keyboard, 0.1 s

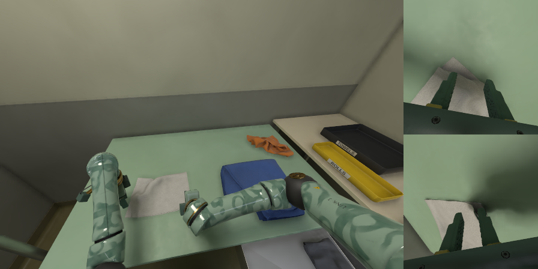R -55 574 270, -24 80 55, 11 59 -80, 24. L -319 545 268, -5 100 -3, -58 0 81, 45. Base. Head -8 38. Camera 1406, 0 62 79, 100 0 0

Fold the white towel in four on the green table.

R> d2 r5 s2 L> d1 r4 w3 q3
